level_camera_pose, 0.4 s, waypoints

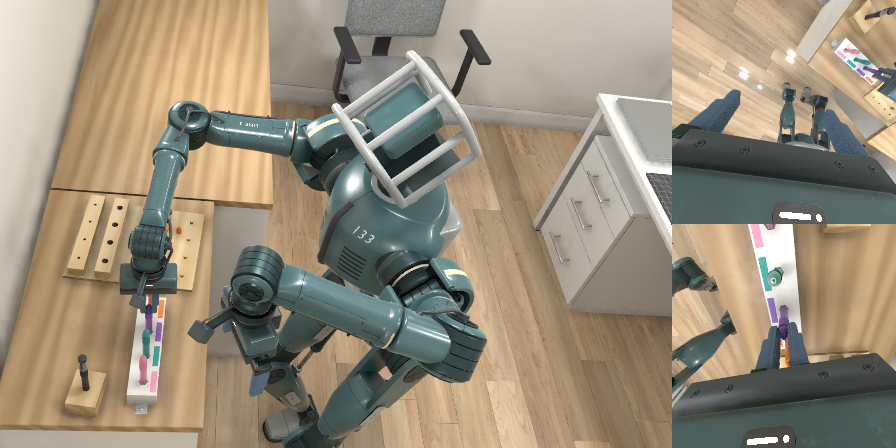R -155 1294 906, 0 100 0, -99 0 -15, 12. L 39 978 612, 0 100 0, -43 0 90, 110. Base. Camera 1428, 14 72 68, 98 -19 0
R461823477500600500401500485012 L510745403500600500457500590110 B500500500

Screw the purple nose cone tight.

R461824477500600500401500485027 L510744403
